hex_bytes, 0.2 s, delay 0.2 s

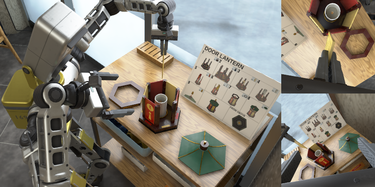R -63 586 532, 75 48 45, 39 24 -89, 110. L 92 798 977, 0 99 -12, -99 1 11, 3. Base. Camera 1133, -1 74 67, 100 1 0

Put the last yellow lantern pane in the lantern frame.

800800800800800800000A096C582776280FC2BFFC800800800
